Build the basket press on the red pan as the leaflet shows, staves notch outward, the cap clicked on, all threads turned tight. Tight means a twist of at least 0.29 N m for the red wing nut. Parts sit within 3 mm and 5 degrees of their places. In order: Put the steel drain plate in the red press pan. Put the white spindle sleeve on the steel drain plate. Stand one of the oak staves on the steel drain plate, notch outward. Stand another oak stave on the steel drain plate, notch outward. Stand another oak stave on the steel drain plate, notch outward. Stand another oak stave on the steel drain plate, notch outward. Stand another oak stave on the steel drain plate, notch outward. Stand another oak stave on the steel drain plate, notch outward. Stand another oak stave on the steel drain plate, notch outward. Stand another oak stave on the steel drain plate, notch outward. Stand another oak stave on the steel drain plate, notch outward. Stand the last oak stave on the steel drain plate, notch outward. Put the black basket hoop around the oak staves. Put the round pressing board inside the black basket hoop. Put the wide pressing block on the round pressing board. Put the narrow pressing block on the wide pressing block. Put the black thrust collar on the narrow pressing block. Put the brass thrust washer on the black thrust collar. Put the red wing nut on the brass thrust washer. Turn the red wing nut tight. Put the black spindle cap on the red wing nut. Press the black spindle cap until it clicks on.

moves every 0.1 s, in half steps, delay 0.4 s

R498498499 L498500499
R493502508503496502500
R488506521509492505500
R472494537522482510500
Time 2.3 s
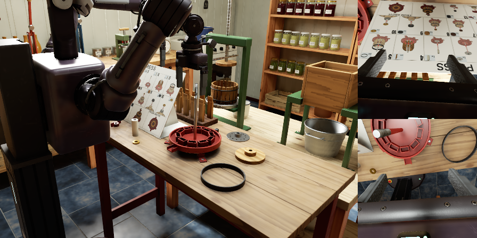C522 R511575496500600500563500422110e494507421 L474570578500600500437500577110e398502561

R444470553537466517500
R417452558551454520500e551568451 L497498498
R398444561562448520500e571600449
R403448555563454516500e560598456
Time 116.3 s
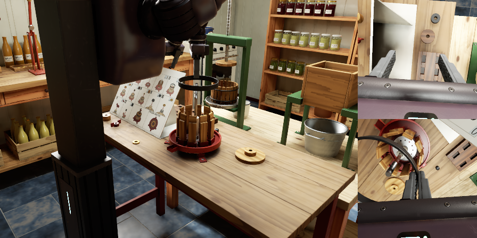C522 R517575533500600499496501600004e556476474 L483584615467591524572507569078e445480578

R497520494 L483612520509494501500e522616494
L491594508e519602488
R500498496 L496570500e515582486
L498546496e515558486
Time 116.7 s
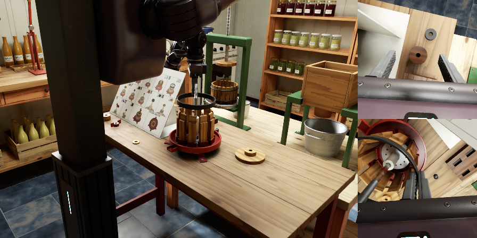C522 R517593536500600499496501600004e555487483 L478609629460587530563502578078e451501582

L499526495e513536489
hold
R500498496498500499500 L499500495500500500500
hold
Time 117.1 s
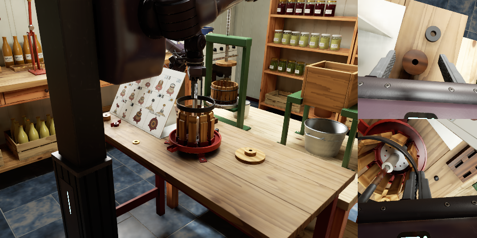C522 R516594536500600499496501600004e555489484 L476627632459586531561500579078e454521580

hold
hold
hold
R502496497 L500496493
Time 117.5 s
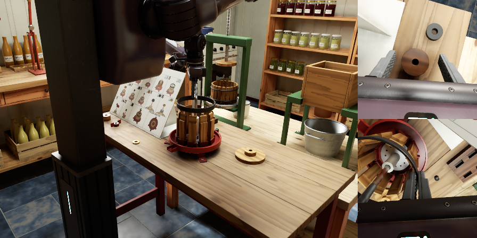C522 R517595535501600499496501600004e555489484 L476630631459586531561500579078e454525579

R503496495
L499496495
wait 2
R498498496504500500500
R496498495509500501500
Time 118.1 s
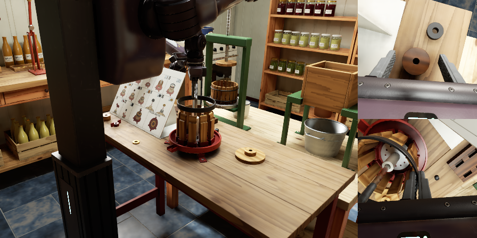C522 R517594535501600499496501600004e555489484 L477630631459586531561500579078e454525579

R497504494508500502500
R497512494504500500500
R498518496
R499520497
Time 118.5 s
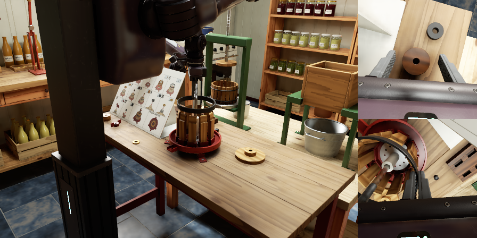C522 R517595535500600502496498600004e556489483 L477630631459586531561500579078e454524579

R501518498
R499514497
R499508497
R500500496
